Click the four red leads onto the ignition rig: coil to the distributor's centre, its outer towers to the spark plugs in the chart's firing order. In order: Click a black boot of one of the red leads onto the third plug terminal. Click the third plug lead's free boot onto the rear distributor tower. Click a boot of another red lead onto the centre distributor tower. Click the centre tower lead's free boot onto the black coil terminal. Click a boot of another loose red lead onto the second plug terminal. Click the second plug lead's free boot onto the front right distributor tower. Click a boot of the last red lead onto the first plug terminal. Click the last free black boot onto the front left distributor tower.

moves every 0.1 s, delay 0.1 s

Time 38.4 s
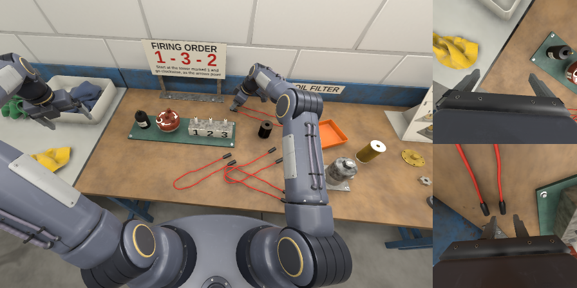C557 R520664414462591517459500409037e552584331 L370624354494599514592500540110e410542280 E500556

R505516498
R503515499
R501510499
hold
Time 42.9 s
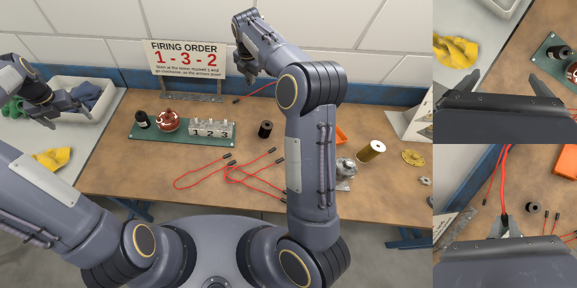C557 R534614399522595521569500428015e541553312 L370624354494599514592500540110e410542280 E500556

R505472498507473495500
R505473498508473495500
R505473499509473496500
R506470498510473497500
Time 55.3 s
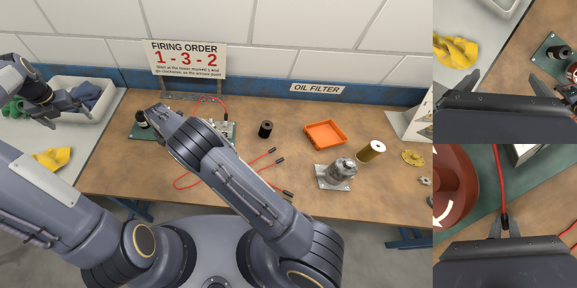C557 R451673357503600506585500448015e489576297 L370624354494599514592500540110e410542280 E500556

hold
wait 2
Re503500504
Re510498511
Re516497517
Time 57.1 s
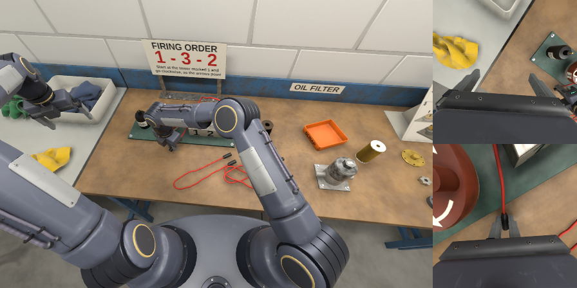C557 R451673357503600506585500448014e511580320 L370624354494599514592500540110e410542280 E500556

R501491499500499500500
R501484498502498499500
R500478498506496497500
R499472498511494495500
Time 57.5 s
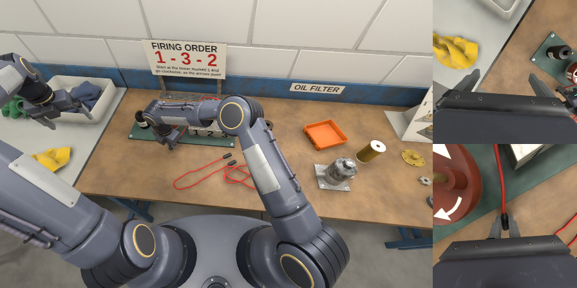C557 R451668357504600508586500449014e514581321 L370624354494599514592500540110e410542280 E500556

R499469498514491493500
R499468497517489492500
R499468497520488491500
R499469498521488492500
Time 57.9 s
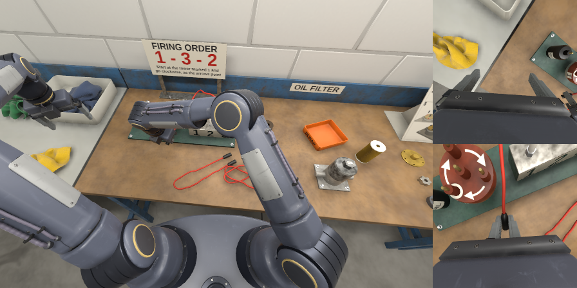C557 R450655356512594531593501462014e511570313 L370624354494599514592500540110e410542280 E500556

R498469499521488493500e493478476
R496470501521488494500
R494470502522488495500
R493471505522488496500
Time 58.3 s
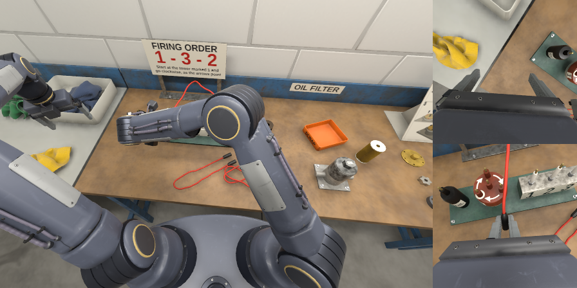C557 R448643357512579560598500480014e507559302 L370624354494599514592500540110e410542280 E500556

R492473508522488497500
R492477512522488498500
R494483516522488500500
R497490521522488501500e492502494
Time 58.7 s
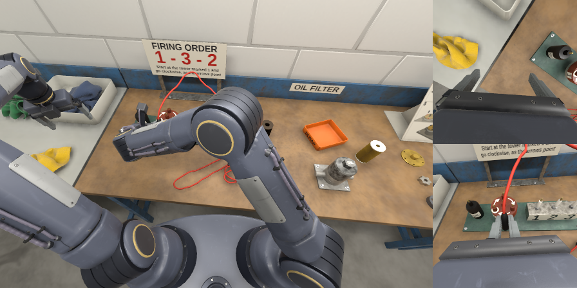C557 R445633360504558581600500495014e504554293 L370624354494599514592500540110e410542281 E500556

R500496524522488501500
R501500528521488502500
R501502528518489502500
R503504530515491502500
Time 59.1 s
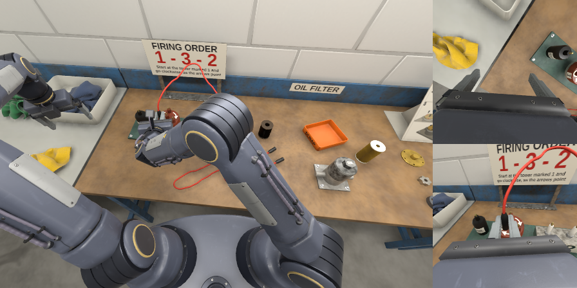C557 R444631371488530595599500513014e500556292 L370624354494599514592500540110e410542281 E500556

R504504530510494502500
R504504531505497501500
R504505530
R504505527501499500500
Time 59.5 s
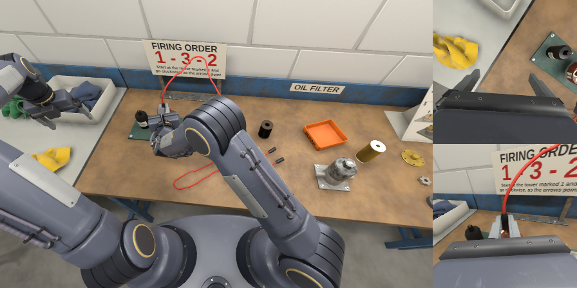C557 R445633384478515596598500522014e499564299 L370624354494599514592500540110e410542280 E500556

R504503524
R502502515
R502501509
R502500503
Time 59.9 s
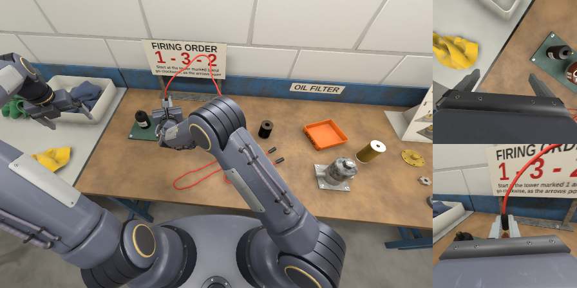C557 R446636395477514596597500523014e500569304 L370624354494599514592500540110e410542280 E500556

hold
hold
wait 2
R500500499501500501500
R499502498503500501500
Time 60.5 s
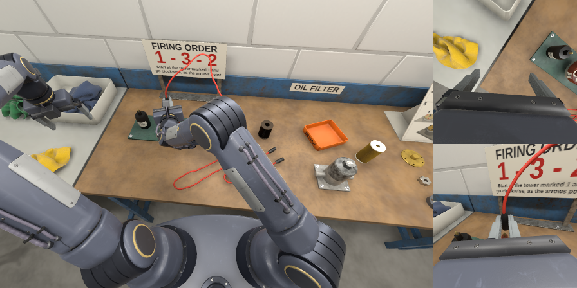C557 R446636396477514596597500523014e500569305 L370624354494599514592500540110e410542280 E500556

R499503497504500501500
R499503497503500501500
R499504498502500501500
R500504499502500501500
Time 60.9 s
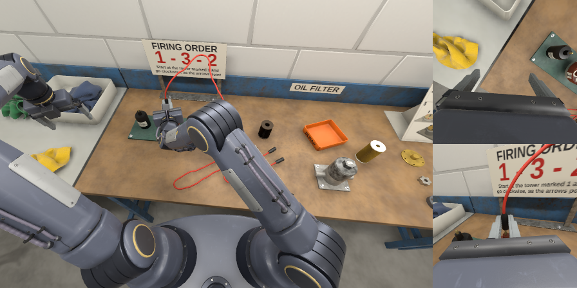C557 R445637395477510597597500523014e498572305 L370624354494599514592500540110e410542280 E500556

R501504499
R501504499
R501505499
R501505499
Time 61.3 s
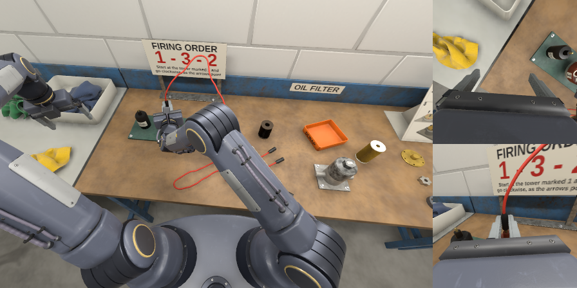C557 R445639395477508597597500523014e497574306 L370624354494599514592500540110e410542280 E500556

R501498500
hold
hold
hold
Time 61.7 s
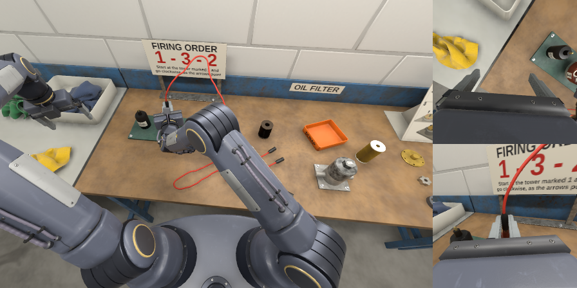C557 R445640395477509597597500523014e497574306 L370624354494599514592500540110e410542280 E500556

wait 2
R500502499
R500507499
R500512499
R501516500
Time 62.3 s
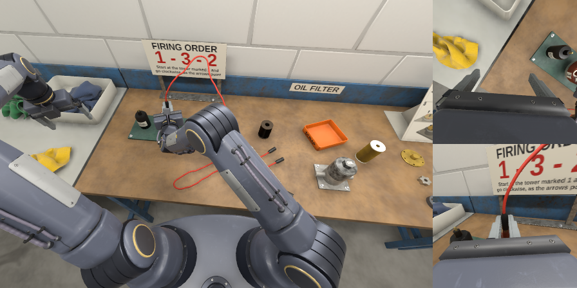C557 R445640395477508597597501523014e497575306 L370624354494599514592500540110e410542281 E500556

R501520500
R501523500
R500523500
hold
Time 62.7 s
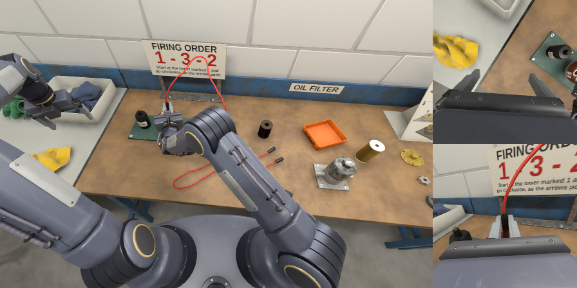C557 R445641396478503597597501522014e495578308 L370624355494599514592500540110e409542282 E500556

hold
hold
hold
R501513500
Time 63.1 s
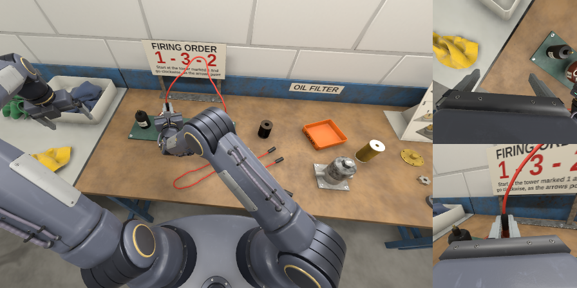C557 R445642396478504597597501522014e495579308 L370624355494599514592500540110e409542282 E500556

R501508500
R500502500
R500497500
R500496499
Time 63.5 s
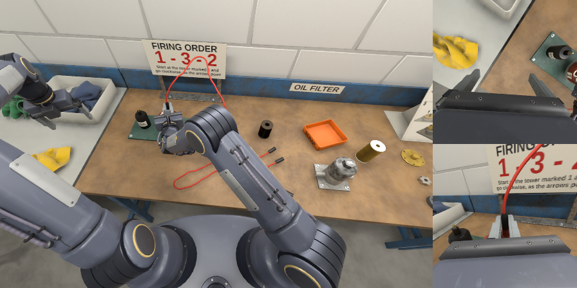C557 R445642395478508597597500523014e496577307 L370624354494599514592500540110e410542281 E500556

hold
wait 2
R501498498500500500500
hold
hold
